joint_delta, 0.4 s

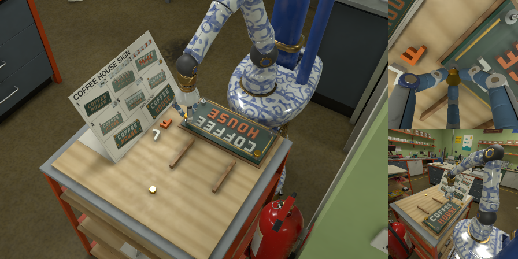R joints 55 15 40 117 -13 52 -113, 418 -130 80, 0 -1 -100, -25 97 -1, 20, tips 0 -17 146, 16 10 146, -16 9 146. Torso joints 484. Base. Camera 1220 398 1209, -53 -33 -79, -54 84 1

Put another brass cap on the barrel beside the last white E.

R504498499503502499495485t500508497i489494495m510494495 B500500500
